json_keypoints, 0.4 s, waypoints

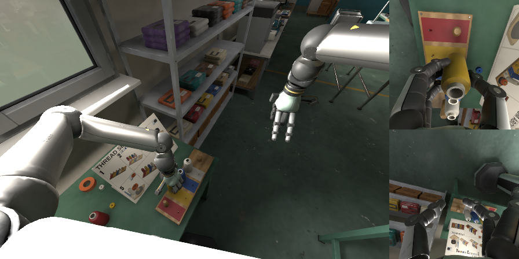R 607 -249 1221, 3 0 -100, -100 0 -3, 34, tips 0 -27 145, 23 103 129, 0 25 147, -23 102 130. L 380 166 932, -1 0 -100, 35 94 0, 41, tips 0 32 145, 23 -16 147, 0 -26 146, -23 -13 147. Base. Camera 134 13 1647, 65 11 -75, 16 -99 0
{"right": {"points": [603.2, -248.1, 1341.2, 633.4, -248.5, 1222.0, 579.8, -248.6, 1220.5], "thumb": [0.0, -26.7, 144.9], "index": [23.0, 103.0, 128.6], "middle": [0.0, 24.6, 146.6], "ring": [-23.0, 101.5, 130.2]}, "left": {"points": [380.3, 165.9, 1052.5, 390.2, 193.9, 932.4, 369.0, 137.1, 932.6], "thumb": [0.0, 31.9, 144.7], "index": [23.0, -15.5, 147.0], "middle": [0.0, -26.4, 146.4], "ring": [-23.0, -13.4, 146.5]}, "base": [0.0, 0.0, 0.000]}

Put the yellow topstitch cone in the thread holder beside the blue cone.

{"right": {"points": [603.1, -248.1, 1341.3, 633.3, -248.4, 1222.1, 579.6, -248.5, 1220.6], "thumb": [0.0, -27.1, 144.6], "index": [23.0, 103.2, 128.2], "middle": [0.0, 25.0, 146.5], "ring": [-23.0, 102.9, 129.2]}, "left": {"points": [381.1, 165.7, 1042.4, 388.6, 187.0, 922.3, 372.5, 143.7, 922.5], "thumb": [0.0, 17.0, 140.8], "index": [23.0, -6.6, 144.0], "middle": [0.0, -18.5, 144.4], "ring": [-23.0, -6.6, 144.3]}, "base": [-0.1, 0.0, 0.000]}
